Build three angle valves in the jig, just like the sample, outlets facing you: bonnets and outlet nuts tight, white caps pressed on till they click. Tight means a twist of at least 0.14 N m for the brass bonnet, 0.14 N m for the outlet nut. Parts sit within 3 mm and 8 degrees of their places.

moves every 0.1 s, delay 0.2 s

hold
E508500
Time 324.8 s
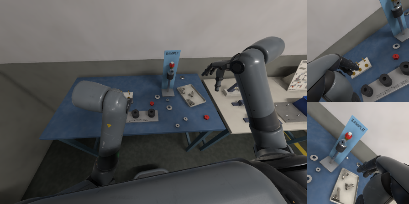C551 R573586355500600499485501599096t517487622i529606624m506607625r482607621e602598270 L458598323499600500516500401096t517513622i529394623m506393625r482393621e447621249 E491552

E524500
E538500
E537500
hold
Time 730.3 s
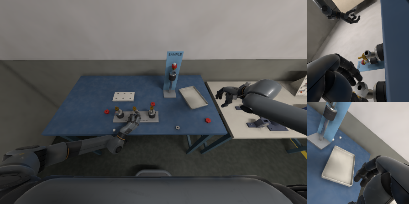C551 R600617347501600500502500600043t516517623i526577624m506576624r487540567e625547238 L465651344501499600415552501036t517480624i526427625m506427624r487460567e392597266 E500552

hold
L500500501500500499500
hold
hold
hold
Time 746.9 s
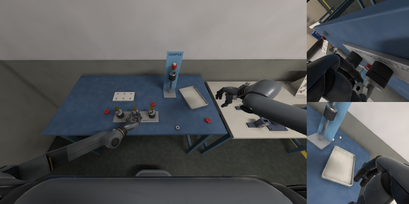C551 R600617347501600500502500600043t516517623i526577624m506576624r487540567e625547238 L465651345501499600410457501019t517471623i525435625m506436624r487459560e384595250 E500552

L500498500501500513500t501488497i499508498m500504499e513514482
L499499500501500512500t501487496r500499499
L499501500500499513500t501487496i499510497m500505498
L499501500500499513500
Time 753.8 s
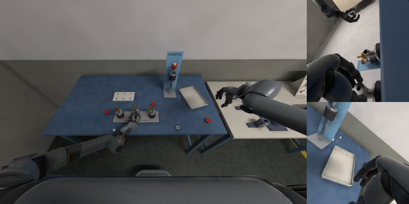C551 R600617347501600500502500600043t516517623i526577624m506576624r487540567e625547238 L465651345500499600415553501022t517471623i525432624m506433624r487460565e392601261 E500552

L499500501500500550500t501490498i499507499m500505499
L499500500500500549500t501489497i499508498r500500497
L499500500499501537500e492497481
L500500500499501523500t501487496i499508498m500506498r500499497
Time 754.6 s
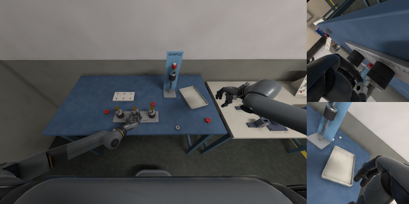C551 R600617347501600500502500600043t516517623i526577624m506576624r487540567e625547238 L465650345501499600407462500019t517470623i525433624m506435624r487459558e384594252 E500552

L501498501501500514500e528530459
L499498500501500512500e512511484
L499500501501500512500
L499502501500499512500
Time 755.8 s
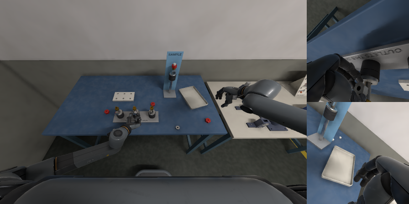C551 R600617347501600500502500600043t516517623i526577624m506576624r487540567e625547238 L465650345501498600442419499018t516470623i525433624m506436623r487458557e386597251 E500552

L501500502499499550500
L501500501499499552500
L501500500500499552500
L501500500500499551500
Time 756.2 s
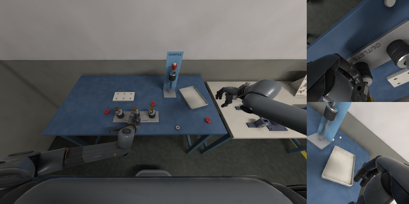C551 R600617347501600500502500600043t516517623i526577624m506576624r487540567e625547238 L465650345502499600492400499019t517470623i525434624m506437623r486457556e391598264 E500552

L501500501500499551500
L501499501500499550500
L501499500500499534500
L501499500500499513500
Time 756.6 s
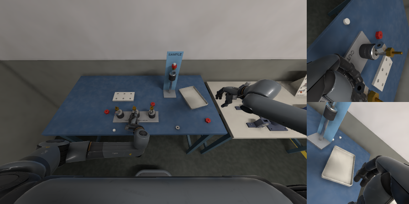C551 R600617347501600500502500600043t516517623i526577624m506576624r487540567e625547238 L465651345502500600565424498018t517470623i525433625m506437623r486457556e406604275 E500552

hold
hold
hold
L500499500
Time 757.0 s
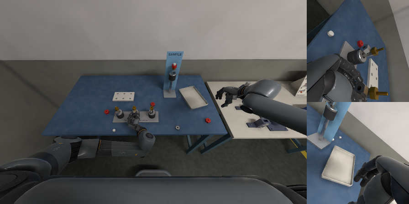C551 R600617347501600500502500600043t516517623i526577624m506576624r487540567e625547238 L465651345501500600585447499018t517470623i525433625m506436623r486457556e412606278 E500552

Lt501493498i500505499m500502500
L499499499t501500500i500501500m500501500
L499499498t500501500i500499500m500499500
Lt500502500i500498500m500498500
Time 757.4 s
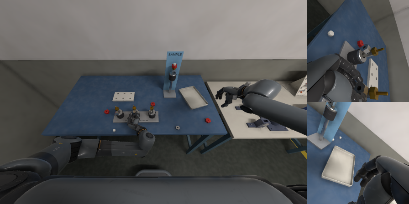C551 R600617347501600500502500600043t516517623i526577624m506576624r487540567e625547238 L465650345501500600585447499019t517470623i525433625m506436624r486457556e412606278 E500552

L500500498500500489500t500502500i500498500
L500500496500500468500t500503500i500497500m500498500
L499500495500500453500t500507500i500496500m500493500r500502504
L499500494501500449500i500497500r500503506
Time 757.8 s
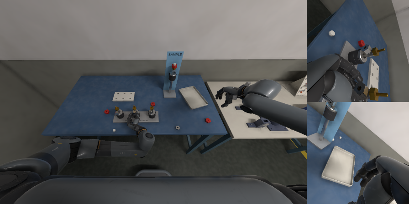C551 R600617347501600500502500600043t516517623i526577624m506576624r487540567e625547238 L465650345501500600581441499024t517472623i526430625m506434624r486457556e411606277 E500552

L499500496501500448500r500502507
L499500498500501448500r500501506
L500500500500501448500r500500504
L500500500501501448500r500500503
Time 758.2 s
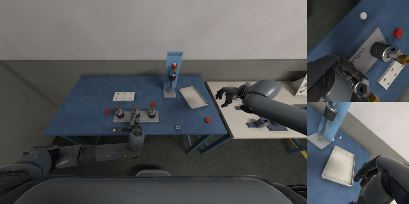C551 R600617347501600500502500600043t516517623i526577624m506576624r487540567e625547238 L465650343500499600519402499035t517478623i526427625m506427624r487460562e396601267 E500552

L500500499501501456500
L499501498500501470500
L499501499500501479500
L500501500500501482500e502506479
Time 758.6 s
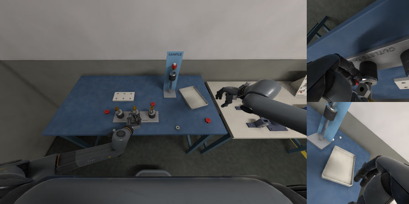C551 R600617347501600500502500600043t516517623i526577624m506576624r487540567e625547238 L465650343500498600448415499036t517479623i526427625m506427624r487460566e386596253 E500552

L500501500501501482500e505509477
L500500500501501482500
L499502500500500483500e499499497
L499502500500500483500
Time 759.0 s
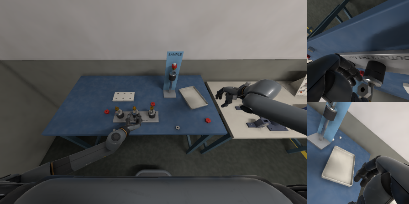C551 R600617347501600500502500600043t516517623i526577624m506576624r487540567e625547238 L465650343500498600425434499036t517479623i526427625m506427624r487460566e387599244 E500552

L500501501500501483500
L500500502500501482500
L500500501500501482500e494485527
L500499500500500481500
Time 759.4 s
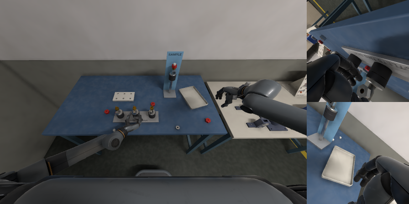C551 R600617347501600500502500600043t516517623i526577624m506576624r487540567e625547238 L465651343500498600410456499036t517479623i526427625m506427624r487460566e384595248 E500552

L500500502500500471500
L500500504500500458500
L500500505500501451500
L501501504500501451500
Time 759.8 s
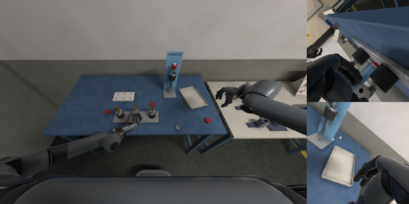C551 R600617347501600500502500600043t516517623i526577624m506576624r487540567e625547238 L465651343500498600401488500036t517479623i526427625m506427624r487460566e384591258 E500552

L501501502500500466500
L501500500
L500500499500499498500
L500500500
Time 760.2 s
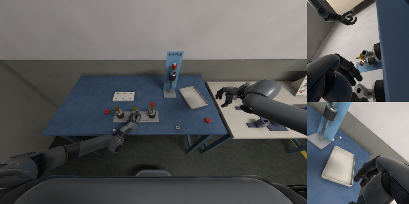C551 R600617347501600500502500600043t516517623i526577624m506576624r487540567e625547238 L465651345501499600414551501036t517479623i526427625m506427624r487460566e392600261 E500552

L499500501500500500500t499499500i500503499m500501500
Lt499493500i499506499m500507500
L500500501t500490500i499505500m500511500
Lt500496500i500504500m500504500
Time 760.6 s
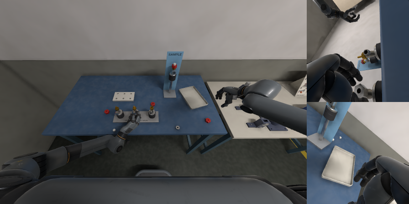C551 R600617347501600500502500600043t516517623i526577624m506576624r487540567e625547238 L465651345500499600415553501035t517479623i526427625m506427624r487460566e393600262 E500552

Lt500503500i500504500m500505500
Lt500504500i500505500m500499500
L500500500500500501500t500501500i500502500
L500500501500500517500t501494499m500501499
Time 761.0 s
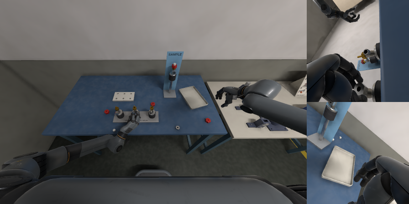C551 R600617347501600500502500600043t516517623i526577624m506576624r487540567e625547238 L465651345500499600415553501024t517474623i525433624m506434624r487460566e392600262 E500552

L499500501500500538500t501488498i500503499m500505499r500500497
L499500500500500549500t501484496i500506498m500507497
L499499499499500551500i499508498r500500497
L500499499499501540500t501486496i499509497m500508497r500500497e490494482
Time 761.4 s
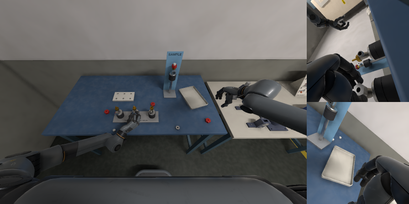C551 R600617347501600500502500600043t516517623i526577624m506576624r487540567e625547238 L465651345500498600404527501022t517473623i525434625m506435624r487460566e388596261 E500552

L500499499500501526500r500500497
L500499499500500518500r500500497
L500499499500500516500m500507498r500500497
L500499499500500516500
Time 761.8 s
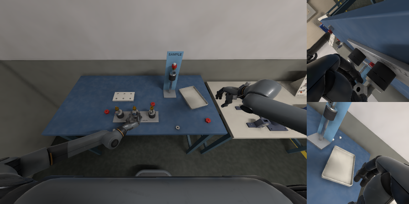C551 R600617347501600500502500600043t516517623i526577624m506576624r487540567e625547238 L465651345501499600405468501020t517472623i525434624m506435624r487459562e383592255 E500552

L500499499501499516500t500486497r500499497e514521470
L500498499501500516500e514519474
L500498500501500515500
L500499500500500515500r500499499
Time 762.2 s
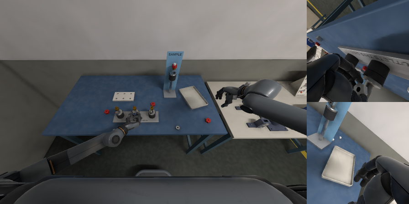C551 R600617347501600500502500600043t516517623i526577624m506576624r487540567e625547238 L465651345501499600416446500021t518472623i525434624m506435624r487459559e387599245 E500552

L500500499500499516500
L499501499500499517500
L499500499500499517500
L499500499500499518500t499486496i499507498r500499500
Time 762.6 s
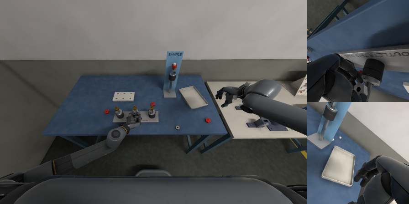C551 R600617347501600500502500600043t516517623i526577624m506576624r487540567e625547238 L465650345502499600430428500020t518472624i525434624m506435624r487458557e387598247 E500552

L499500500500500529500
L499500501500500543500
L500500501500500551500
L502499500499499552500i499509498m500508497
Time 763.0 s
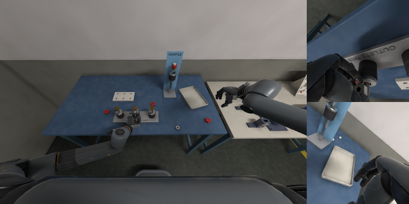C551 R600617347501600500502500600043t516517623i526577624m506576624r487540567e625547238 L465650346501499600457410499020t517471624i525434624m506435624r486457557e386595258 E500552

L502499499499499552500
L502499499500499552500
L502499501501499552500
L503499502500499549500
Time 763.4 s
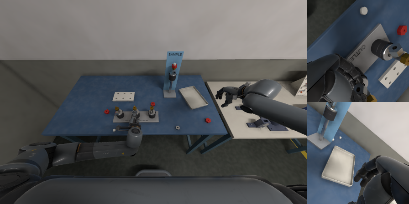C551 R600617347501600500502500600043t516517623i526577624m506576624r487540567e625547238 L465650345502500600533405499020t516472623i525435624m506435625r486457557e398601272 E500552

L502499502500499531500
L502500502500500511500t500486496i500506499
hold
hold
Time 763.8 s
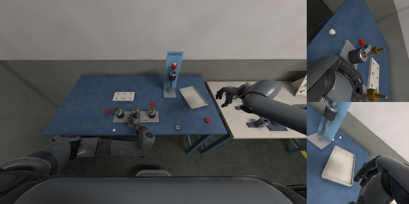C551 R600617347501600500502500600043t516517623i526577624m506576624r487540567e625547238 L466650346501500600584445499019t517471623i525437624m506436624r486457557e412605280 E500552

L501501500t499492498i500503499m500504499
Lt500499500i500500499m500501500
Lt500501500i500499500m500499500
L500500500501500496500t500502500i500499500m500498500
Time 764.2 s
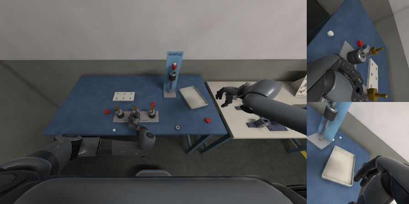C551 R600617347501600500502500600043t516517623i526577624m506576624r487540567e625547238 L466650346501500600585447499019t518471623i525436625m506436624r486457557e413605280 E500552

L500500498501500478500t499502500i500498500m500498500
L499500496500500459500t499502500i500498500m500497500
L498500494500500450500t499506500i501493500m500493500r500501503
L498499494500500449500m500492500r500501505
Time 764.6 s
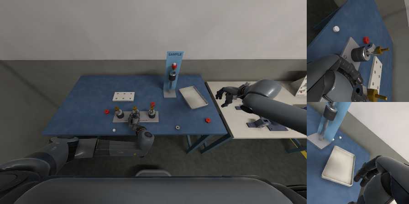C551 R600617347501600500502500600043t516517623i526577624m506576624r487540567e625547238 L466650345501500600571429499024t518474624i525434624m506434624r486457557e410605278 E500552

L498500496500501449500m500495500r500501505
L498500499501501448500m500499500r500501505
L499499500501501448500i500499500r500501505
L500499500500501451500r500501504
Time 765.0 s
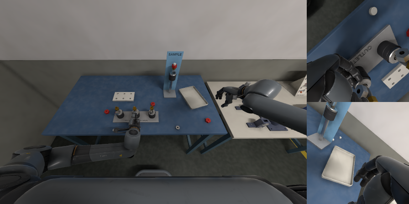C551 R600617347501600500502500600043t516517623i526577624m506576624r487540567e625547238 L465650343501499600501400499036t517479624i526428624m506426624r487458561e394599267 E500552

L499501499500501462500r500501503
L499502499500501475500
L499501500501501480500
L500500500501501481500e504508476
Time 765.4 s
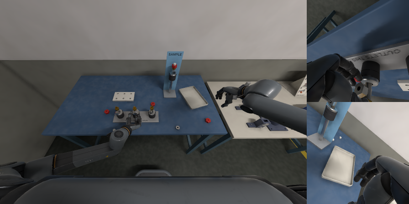C551 R600617347501600500502500600043t516517623i526577624m506576624r487540567e625547238 L465650343501499600440420500036t517480624i526427625m506427624r487460566e385595253 E500552

L500500499500501481500
L499501500500500482500e502504489
L498503500500500484500
L499501502500500484500
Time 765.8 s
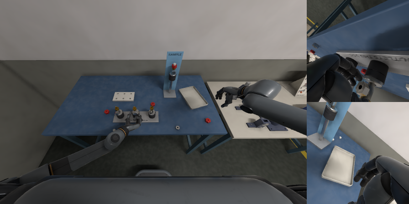C551 R600617347501600500502500600043t516517623i526577624m506576624r487540567e625547238 L465650343501499600420440500036t517480624i526427625m506427624r487460567e387599243 E500552

L500501502500501483500
L500500501500501483500
L500499500500501483500
L500500501500500477500
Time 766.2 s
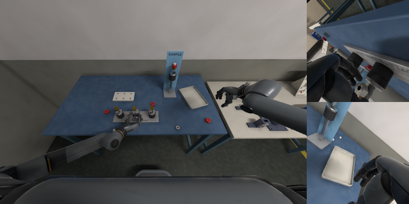C551 R600617347501600500502500600043t516517623i526577624m506576624r487540567e625547238 L465651343501498600408462500036t517480624i526427625m506427624r487460567e384594250 E500552

L500500503499500463500
L500501505499500452500
L501501505500500448500
L501501503500500458500
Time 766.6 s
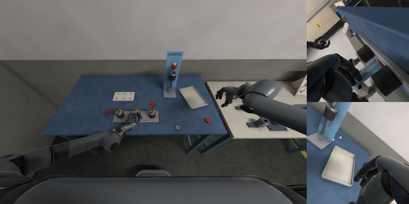C551 R600617347501600500502500600043t516517623i526577624m506576624r487540567e625547238 L465650344501499600400506501036t517480624i526427625m506427624r487460567e384592259 E500552

L501500501500500479500
hold
hold
hold
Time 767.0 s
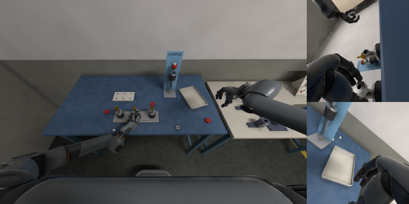C551 R600617347501600500502500600043t516517623i526577624m506576624r487540567e625547238 L465651345501499600415552502036t517480624i526427625m506427624r487460567e392600261 E500552

Lt500495500i500505500m500505500
L500500501500499499500t500489500i499510500m500510500
Lt500496500i500501500m500501500
Lt500490498i500503499m500503499r500500498
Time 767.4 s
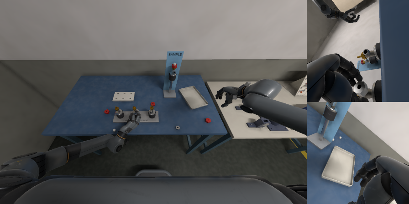C551 R600617347501600500502500600043t516517623i526577624m506576624r487540567e625547238 L465651345501499600415552501032t517478624i526429625m506429624r487460567e392600261 E500552

Lt501485495i500506498m500504497r500500497
L500500500500500503500
L501499500500500519500t501484496i499511498m500507498r500500497
L502499501500500537500t501487496r500500497
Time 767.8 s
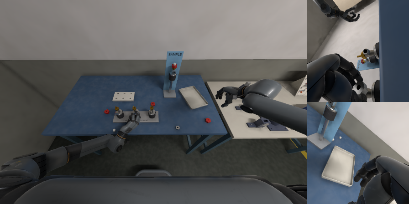C551 R600617347501600500502500600043t516517623i526577624m506576624r487540567e625547238 L465651345500499600415552500021t517470623i526431624m506434623r487460565e392600261 E500552

L501499501500500545500t501486496i499512497m500507498
L501499500500501543500t500487496i499510497m500506498r500500497
L501500500499501526500
L500502500499501509500t501485495i499511497r500500497
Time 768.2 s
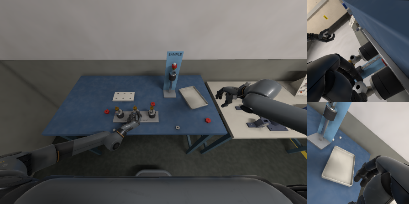C551 R600617347501600500502500600043t516517623i526577624m506576624r487540567e625547238 L466650346500498600400501500019t518469623i525433625m506436623r487460561e386594261 E500552

Lt501482494i499512497m500504499r500499497
Lt501480493i499513496m500505498
L500502500500500502500
L499502499500500511500i499514496r500499499e500503490
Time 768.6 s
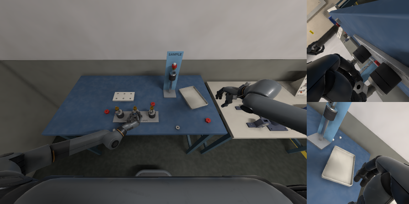C551 R600617347501600500502500600043t516517623i526577624m506576624r487540567e625547238 L466650346501499600401486501017t517469622i525433624m506438623r487459558e384591259 E500552

L498502498500500519500
L498502498500500514500
L498503498
hold
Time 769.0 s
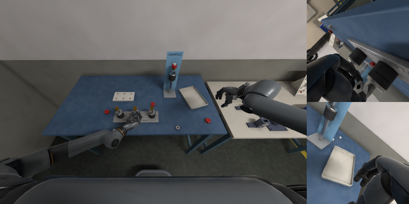C551 R600617347501600500502500600043t516517623i526577624m506576624r487540567e625547238 L465650346502498600405469501017t518468622i525432625m506438623r487458557e383592256 E500552

L498503499500500501500
hold
hold
L499503499500499511500
L499502500500499520500
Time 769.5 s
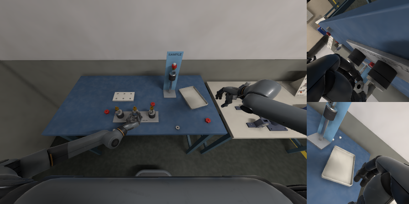C551 R600617347501600500502500600043t516517623i526577624m506576624r487540567e625547238 L466650346502497600406467501017t518468622i525432625m506438623r487458557e383592255 E500552

L499502500499499515500
hold
L498503500
hold
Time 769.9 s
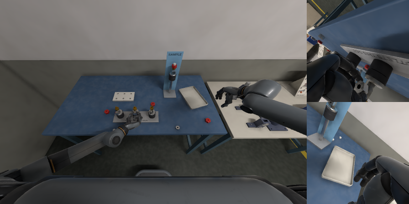C551 R600617347501600500502500600043t516517623i526577624m506576624r487540567e625547238 L466650346501498600413450500017t518468622i525432625m506438622r487458556e386598247 E500552

L498503500500500502500
L499503500500500505500
L499502500500499508500
L498502501500499510500t499481493i499515495m500503499r500499500
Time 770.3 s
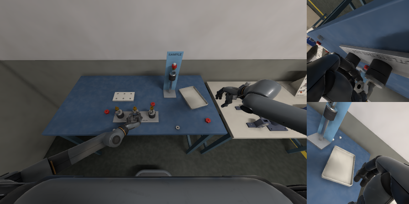C551 R600617347501600500502500600043t516517623i526577624m506576624r487540567e625547238 L466650346502498600414449500017t518469622i525432625m506439622r487458556e386598246 E500552

L500501501500500510500
L498503501500500510500
L497504501500499507500
hold
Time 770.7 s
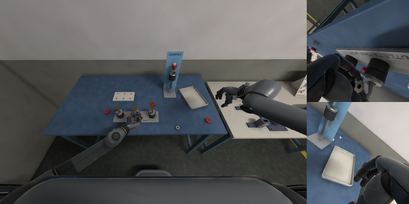C551 R600617347501600500502500600043t516517623i526577624m506576624r487540567e625547239 L466650346502498600421439500017t519468622i525432625m506439622r486457556e392605238 E500552

hold
Lt498482494m500501499
L497504500t499491497i499508498
Lt500501500i500499500m500499500
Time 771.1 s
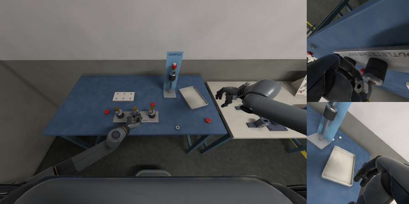C551 R600617347501600500502500600043t516517623i526577624m506576624r487540567e625547238 L466650346502498600424435500017t519469622i525431625m506439622r486457556e390603240 E500552

hold
Lt500501500i500498500m500498500
L498503500t500501500i500498500m500497500
Lt500502500i500497500m500496500
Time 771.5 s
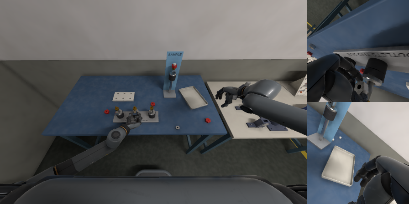C551 R600617347501600500502500600043t516517623i526577624m506576624r487540567e625547238 L466650346502498600424435500021t519471623i526430625m506439622r486457556e391603240 E500552

L498502498t499508500i501495500m500489501r500502504
L499501495t498510500i500496500m500488502r500501505
L500500492t498508501i500499500r500501505
L500500490t499503501m500497501r500501506
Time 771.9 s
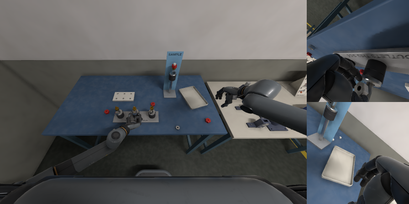C551 R600617347501600500502500600043t516517623i526577624m506576624r487540567e625547238 L466651345502498600425434500032t518476623i526426625m506431623r487458558e390603240 E500552

L500500489i500501500
L499500489r500501504
L499500493
L500500498
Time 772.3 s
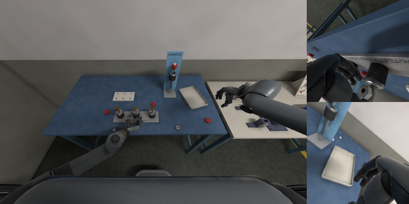C551 R600617347501600500502500600043t516517623i526577624m506576624r487540567e625547238 L466651341502498600425434500040t517481624i526426625m506425624r487459565e390602237 E500552

hold
hold
L503498495498500499500t500502500i500498500m500498500
L508493490495500497500
L518484492489500493500i500498500e486485524
